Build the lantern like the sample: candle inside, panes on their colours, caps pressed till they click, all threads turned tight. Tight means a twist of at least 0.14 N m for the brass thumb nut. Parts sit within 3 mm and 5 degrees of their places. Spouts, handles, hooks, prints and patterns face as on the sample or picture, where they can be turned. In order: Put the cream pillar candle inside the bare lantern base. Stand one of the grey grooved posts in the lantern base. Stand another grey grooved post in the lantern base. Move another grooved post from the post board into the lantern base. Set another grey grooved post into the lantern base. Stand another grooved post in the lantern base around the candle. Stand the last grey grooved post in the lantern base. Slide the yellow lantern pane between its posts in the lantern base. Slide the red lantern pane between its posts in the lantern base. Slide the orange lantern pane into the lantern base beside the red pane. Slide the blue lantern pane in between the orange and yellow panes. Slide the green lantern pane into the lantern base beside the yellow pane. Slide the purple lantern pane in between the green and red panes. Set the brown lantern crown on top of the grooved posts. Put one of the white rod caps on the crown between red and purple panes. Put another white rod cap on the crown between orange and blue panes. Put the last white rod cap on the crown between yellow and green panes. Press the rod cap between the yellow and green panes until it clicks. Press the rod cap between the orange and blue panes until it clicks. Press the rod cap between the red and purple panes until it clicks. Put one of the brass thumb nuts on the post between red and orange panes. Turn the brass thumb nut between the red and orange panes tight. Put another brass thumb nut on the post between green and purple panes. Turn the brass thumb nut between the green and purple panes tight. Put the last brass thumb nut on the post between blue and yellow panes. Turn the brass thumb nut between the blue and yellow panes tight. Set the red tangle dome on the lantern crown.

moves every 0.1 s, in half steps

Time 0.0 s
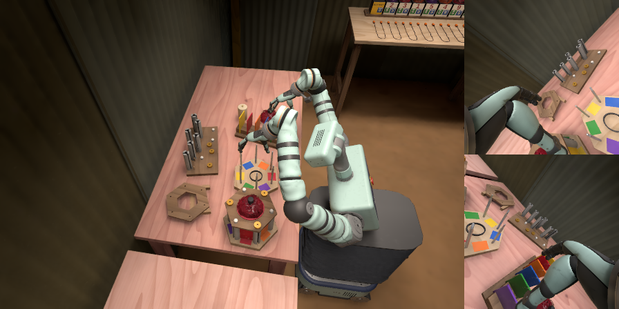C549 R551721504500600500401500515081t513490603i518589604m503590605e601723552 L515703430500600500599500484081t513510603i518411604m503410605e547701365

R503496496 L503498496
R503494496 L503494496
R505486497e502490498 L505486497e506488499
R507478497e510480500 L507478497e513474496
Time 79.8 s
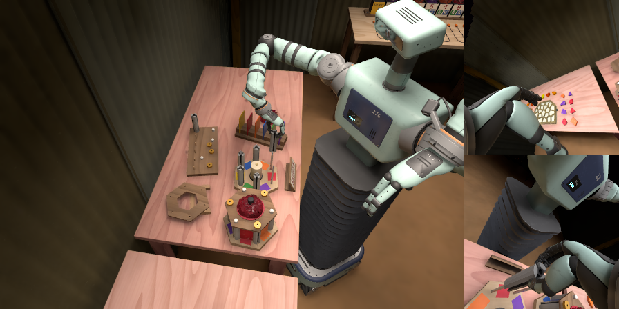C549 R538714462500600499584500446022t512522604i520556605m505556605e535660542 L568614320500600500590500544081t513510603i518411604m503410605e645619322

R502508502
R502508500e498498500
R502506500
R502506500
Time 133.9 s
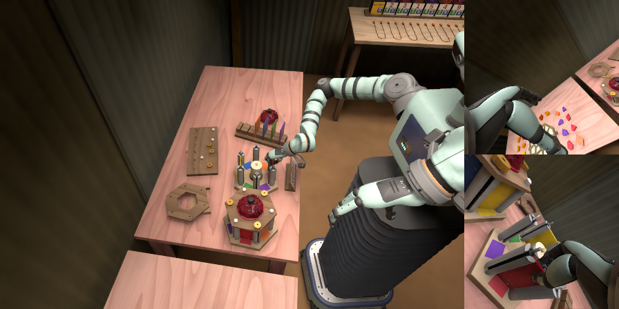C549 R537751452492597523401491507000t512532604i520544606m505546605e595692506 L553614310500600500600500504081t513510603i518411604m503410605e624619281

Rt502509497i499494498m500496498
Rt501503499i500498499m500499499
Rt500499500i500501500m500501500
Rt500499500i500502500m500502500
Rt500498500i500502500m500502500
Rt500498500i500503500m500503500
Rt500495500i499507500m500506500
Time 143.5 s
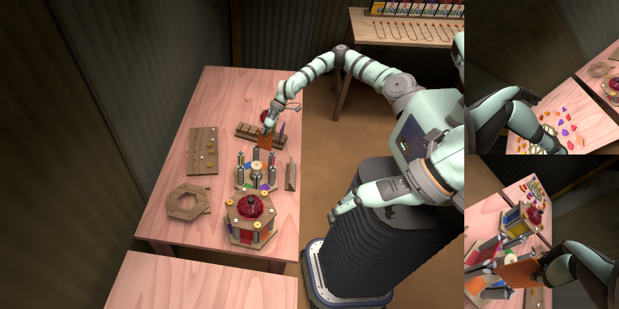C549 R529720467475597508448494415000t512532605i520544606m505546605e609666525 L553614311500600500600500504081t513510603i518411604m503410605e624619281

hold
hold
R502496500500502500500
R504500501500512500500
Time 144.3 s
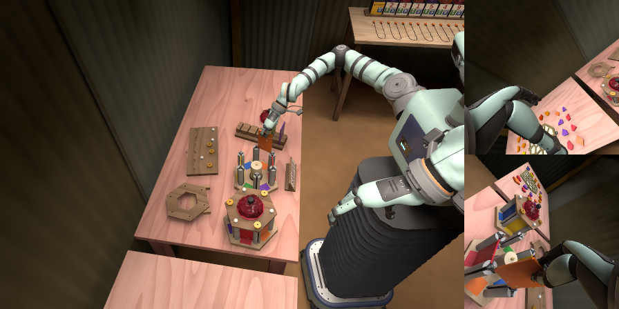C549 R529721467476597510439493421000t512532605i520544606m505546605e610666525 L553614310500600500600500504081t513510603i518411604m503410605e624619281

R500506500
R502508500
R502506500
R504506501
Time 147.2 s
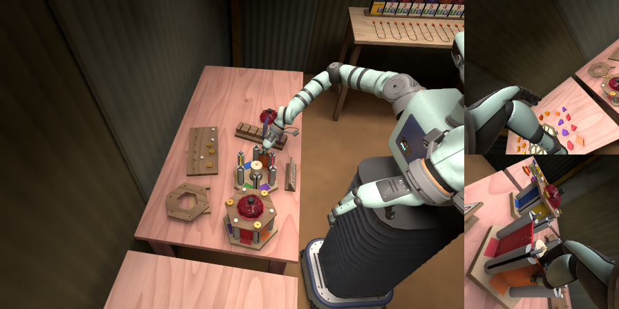C549 R529751467476597510439493421004t512530605i520546606m505548605e608683521 L553614310500600500600500504081t513510603i518411604m503410605e623619281

Rt501494499i500507499m500506500
Rt501493500i500509500m500507501
Rt501495500i500507500m500504501
Rm500502500
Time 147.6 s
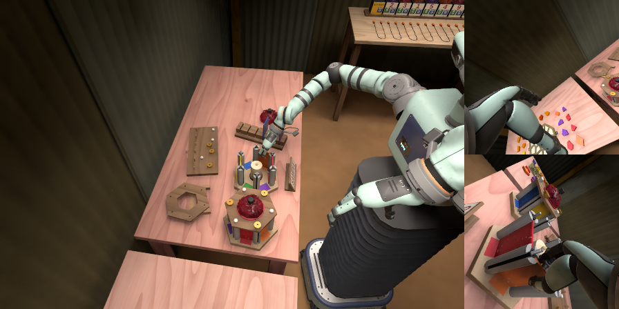C549 R529751467476597510439493421018t513524605i520554606m505554606e608683521 L553614310500600500600500504081t513510603i518411604m503410605e624619281

hold
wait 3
R502496500500498500500
hold
R502496500
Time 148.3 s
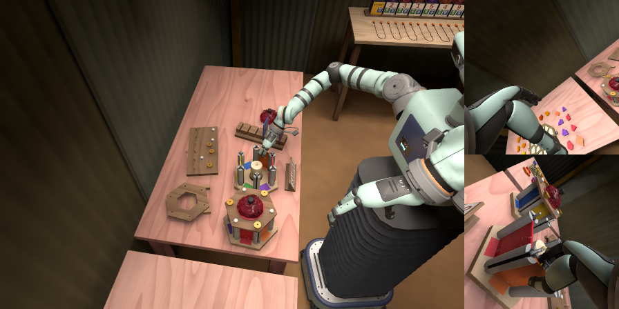C549 R529751468476597510440494420018t513524605i520555606m505555605e608683521 L553614310500600500600500504081t513510603i518411604m503410605e624619281

R502486498
R502472498500502500500
R502458500
R501446504500504500500
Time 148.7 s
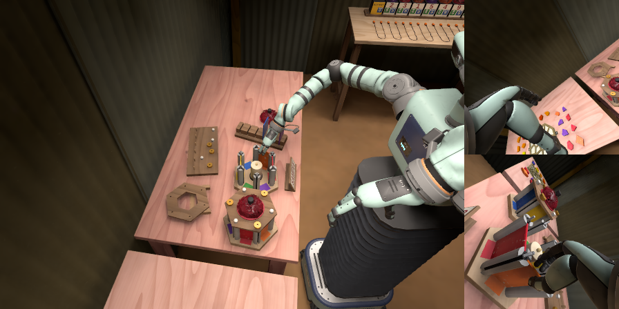C549 R529746468476597510439494421018t513524605i520555606m505555605e608680522 L553614310500600500600500504081t513510603i518411604m503410605e624619281

R503436515502510500500
R506436534502518500500
R508448554500528500500
R510464567500534500500
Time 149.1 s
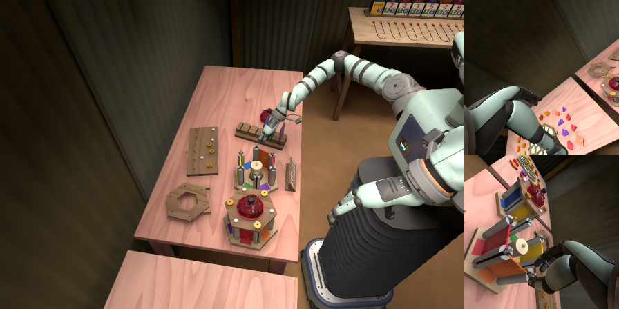C549 R530734475478596514429494430018t513524605i520555606m505555605e613672526 L553614310500600500600500504081t513510603i518411604m503410605e624619281

R509476573500534500500
R509486571500534500500
R507494569502536498500
R508498567502536498500
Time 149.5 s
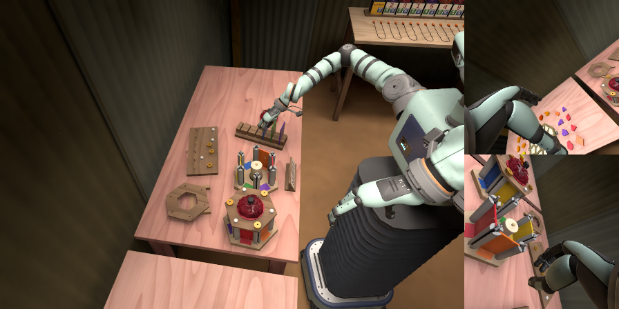C549 R531731489482597519415494448018t513524605i520555606m505555605e619667530 L553614311500600500600500504081t513510603i518411604m503410605e624619281

R508500565502536500500
R507500560500536500500
R506502556500534500500
R506506552502534500500
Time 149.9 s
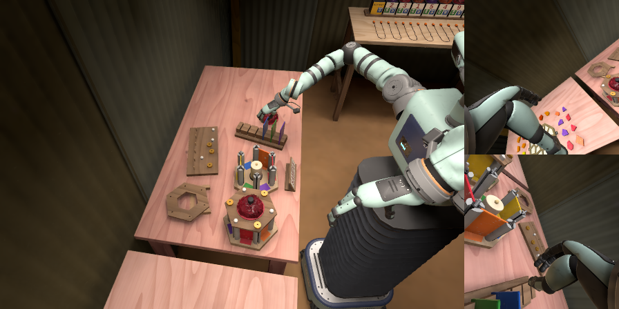C549 R533731503488597523404495473018t513524605i520555606m505555605e623666531 L553614310500600500600500504081t513510603i518411604m503410605e623619281

R507508548502536500500
R506510542500536500500
R503512535500534498500
R504516531502534498500e491510496
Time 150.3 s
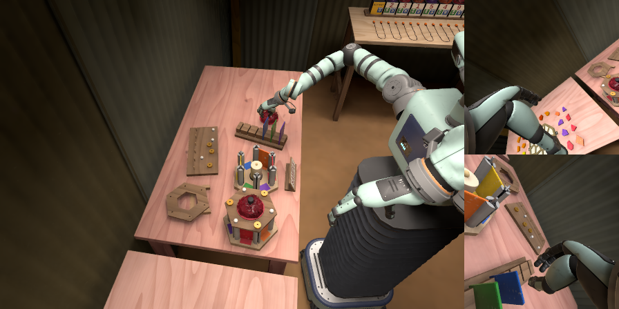C549 R534734513495597525400495500018t513524605i520555606m505555605e623668531 L553614311500600500600500504081t513510603i518411604m503410605e623619281

R503520527502536500500
R502522521500536500500
R503526515500534498500
R502526509502530498500
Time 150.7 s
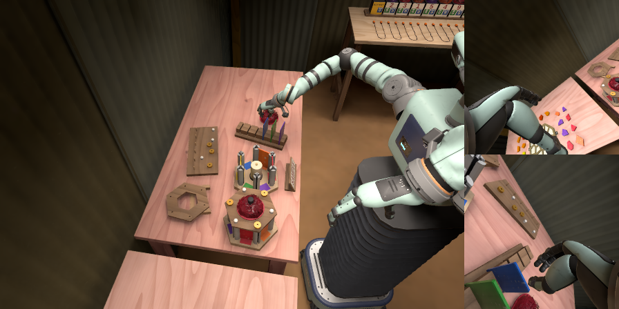C549 R534740519504597526404496529018t513524605i520555606m505555605e620673529 L553614310500600500600500504081t513510603i518411604m503410605e623619282

R501522504502520500500
R502516500500510500500
R504508499
hold
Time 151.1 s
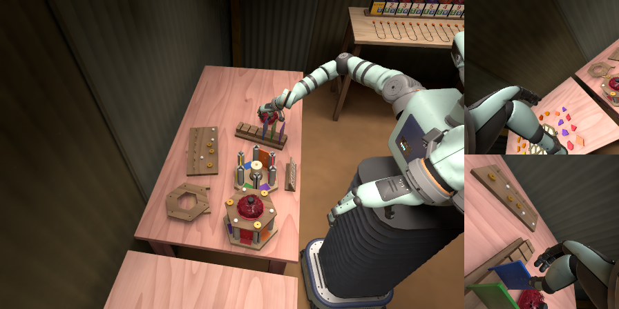C549 R534744520507596525408497539018t513524605i520555606m505555605e618677528 L553614310500600500600500504081t513510603i518411604m503410605e624619281

hold
hold
R502504498500502500500
R502512498500504502500
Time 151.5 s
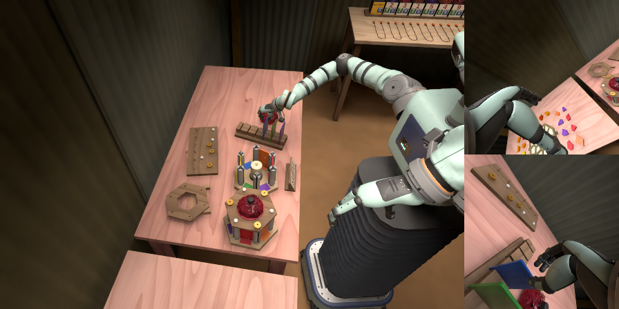C549 R535745520507596525408497539018t513524605i520555606m505555605e618677528 L553614310500600500600500504081t513510603i518411604m503410605e624619281

R502520500500504502500
R502522500t500504500i500496500m500498501
R502520498t500507500i500494500m500496501
R502518498i500494500m500495500
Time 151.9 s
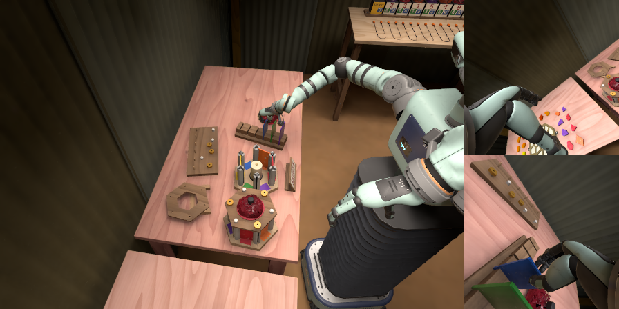C549 R535751520507597525409496541011t513528605i520551606m505552606e617680527 L553614310500600500600500504081t513510603i518411604m503410605e623619281

R502510498t500506500i500494500m500494500
Rt500506500i500494500m500494500
Rt500505500i500493500m500494500
Rt500501499i500498499m500494499
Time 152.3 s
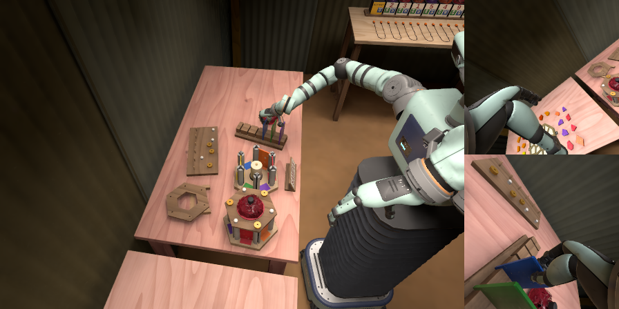C549 R535752519507597525409496541002t513531606i521546606m505546606e617682526 L553614310500600500600500504081t513510603i518411604m503410605e624619281

R502498500t500506497i499496498m500498498
Rt501512496i498495498m500497498
Rt501516494i498494497m500496497
hold
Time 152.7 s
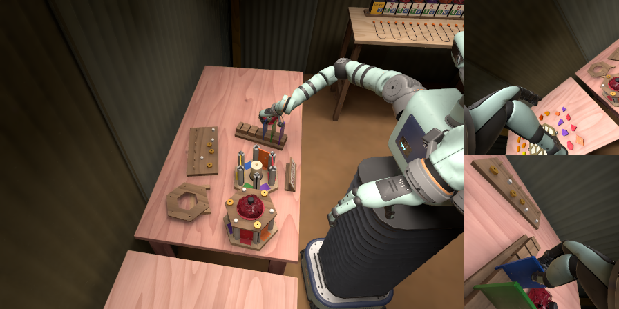C549 R535752520507597525409496541000t513533604i520545606m505546605e617682526 L553614310500600500600500504081t513510603i518411604m503410605e623619281

R502494500i498493497
R502482498t502513495
R502466498m499494497
R502442498500502500500
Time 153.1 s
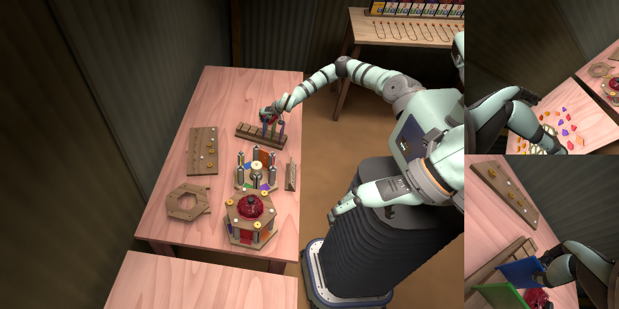C549 R535749519507597525409496541000t513533604i520546606m506546605e617680527 L553614311500600500600500504081t513510603i518411604m503410605e624619281

R500416498500506500500
R499400496500512500500
R498392491502516500500
R495388483502520500500
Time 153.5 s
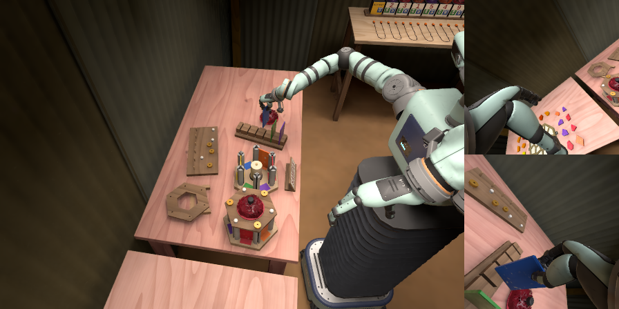C549 R534726518509596525413495549000t513533604i520546606m505546605e617671528 L553614311500600500600500504081t513510603i518411604m503410605e624619281

R490390476500522500500
R483396462500524500500
R478404447500526500500e437478468
R468424431502528500500
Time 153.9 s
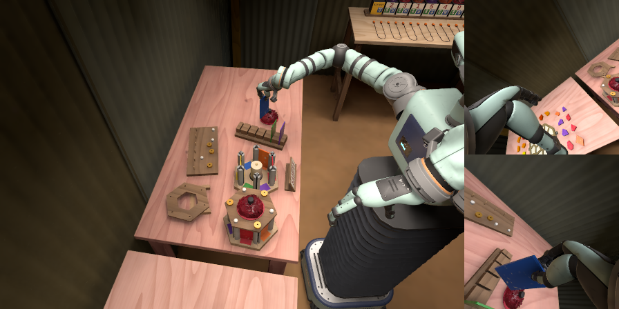C549 R531707511512597523422495563000t513533604i520546606m505546605e608665524 L553614311500600500600500504081t513510603i518411604m503410605e623619281

R463446418502528500500
R459472407502526500500
R457496402502524500500
R457514402502522500500
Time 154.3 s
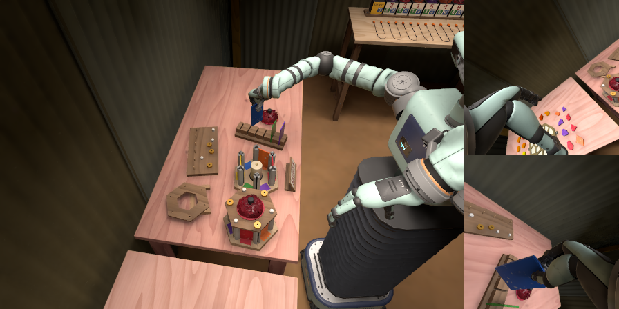C549 R520701488517596521438494578000t513533604i520546606m505546605e589664509 L553614310500600500600500504081t513510603i518411604m503410605e624619281

R459528405502520502500
R464542412500518502500
R467550425500516502500
R481552452500512502500
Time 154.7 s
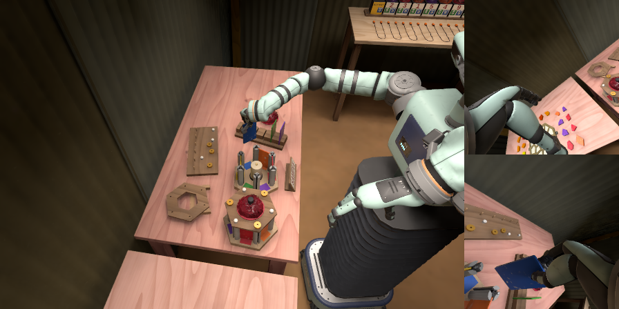C549 R511711470520596519449494586000t513533604i520546606m505546605e576666489 L553614310500600500600500504081t513510603i518411604m503410605e624619281

R492550476500508502500
R499542494500504502500
R504530503
hold
